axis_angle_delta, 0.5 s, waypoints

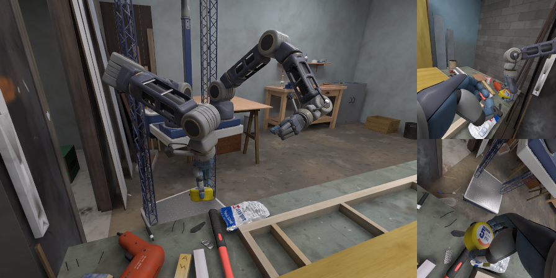R 684 -292 114, 38 -15 -91, -80 45 -40, 51, tips 13 9 105, 18 73 105, 3 71 105, -10 65 102. L 700 -40 250, -53 -70 -47, -75 65 -14, 0, tips 14 -29 88, 16 -47 89, 5 -36 61, -8 -34 54. Camera 1097 -535 452, -79 51 -34, 55 84 0

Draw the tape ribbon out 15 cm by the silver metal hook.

right position: -1.2 5.5 2.0; rotation: -0.07 -0.44 0.90 30.6; gripper: 3.5; thumb: 0.1 2.0 -0.3; index: -0.1 -1.5 -0.1; middle: 0.1 -0.4 0.0; ring: 0.0 -0.1 0.0
left position: 0.9 -4.1 -3.0; rotation: 0.56 -0.18 -0.81 11.9; gripper: 0.6; thumb: 0.0 0.2 0.2; index: -0.1 -0.6 0.3; middle: 0.0 0.0 0.1; ring: 0.0 0.0 0.1
